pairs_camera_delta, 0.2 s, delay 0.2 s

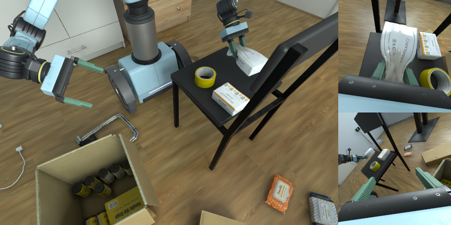R -233 -79 535, 91 26 33, -17 94 -28, 110. L 322 -267 783, 35 91 20, -89 39 -23, 42. Camera 1059, -5 -58 -81

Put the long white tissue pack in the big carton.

R: position x=+0 y=+0 z=+0 | L: position x=-42 y=-2 z=-35 rotation rx=-3.9 ry=+8.4 rz=+12.4 grip=-2
